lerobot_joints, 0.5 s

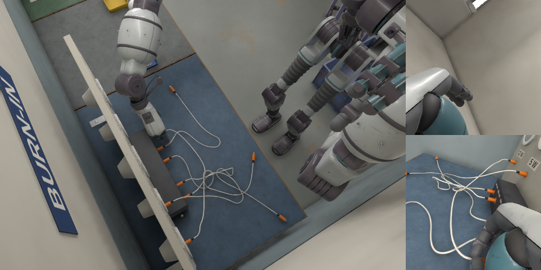R joints 105 44 -106 82 126 -45 -49, 735 -156 841, -20 8 -98, 35 94 1, 0, tips 23 51 133, 28 68 136, 9 56 79. L joints 93 15 5 128 18 -87 6, 641 270 1645, 96 -6 -27, -27 2 -96, 119, tips 21 14 152, 30 -130 154, 6 -130 154. Torso joints 480. Base. Camera 912 284 2021, -23 -27 -94, -79 62 2
{"right_j1.pos": 104.6, "right_j2.pos": 44.4, "right_j3.pos": -106.0, "right_j4.pos": 82.4, "right_j5.pos": 126.3, "right_j6.pos": -45.4, "right_j7.pos": -49.0, "right_grip.pos": 0, "right_thumb_x.pos": 22.8, "right_thumb_y.pos": 50.7, "right_thumb_z.pos": 133.1, "right_index_x.pos": 28.0, "right_index_y.pos": 68.1, "right_index_z.pos": 136.0, "right_middle_x.pos": 8.6, "right_middle_y.pos": 55.8, "right_middle_z.pos": 79.0, "left_j1.pos": 93.3, "left_j2.pos": 15.1, "left_j3.pos": 5.0, "left_j4.pos": 128.3, "left_j5.pos": 18.2, "left_j6.pos": -86.7, "left_j7.pos": 6.3, "left_grip.pos": 100, "left_thumb_x.pos": 21.4, "left_thumb_y.pos": 13.6, "left_thumb_z.pos": 151.9, "left_index_x.pos": 30.0, "left_index_y.pos": -129.7, "left_index_z.pos": 153.6, "left_middle_x.pos": 5.8, "left_middle_y.pos": -130.2, "left_middle_z.pos": 154.5, "t1.pos": 480.2, "forward.pos": 0.0, "left.pos": 0.0, "turn_left.pos": 0.0}

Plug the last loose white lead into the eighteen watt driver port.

{"right_j1.pos": 106.2, "right_j2.pos": 45.0, "right_j3.pos": -107.4, "right_j4.pos": 84.9, "right_j5.pos": 120.7, "right_j6.pos": -40.9, "right_j7.pos": -47.1, "right_grip.pos": 0, "right_thumb_x.pos": 28.7, "right_thumb_y.pos": 76.6, "right_thumb_z.pos": 115.1, "right_index_x.pos": 32.7, "right_index_y.pos": 42.2, "right_index_z.pos": 117.0, "right_middle_x.pos": 8.7, "right_middle_y.pos": 55.9, "right_middle_z.pos": 79.8, "left_j1.pos": 93.3, "left_j2.pos": 15.1, "left_j3.pos": 5.0, "left_j4.pos": 128.3, "left_j5.pos": 18.2, "left_j6.pos": -86.7, "left_j7.pos": 6.3, "left_grip.pos": 100, "left_thumb_x.pos": 21.4, "left_thumb_y.pos": 13.5, "left_thumb_z.pos": 151.9, "left_index_x.pos": 30.0, "left_index_y.pos": -129.6, "left_index_z.pos": 153.6, "left_middle_x.pos": 5.8, "left_middle_y.pos": -130.1, "left_middle_z.pos": 154.5, "t1.pos": 480.2, "forward.pos": 0.0, "left.pos": 0.1, "turn_left.pos": 0.0}
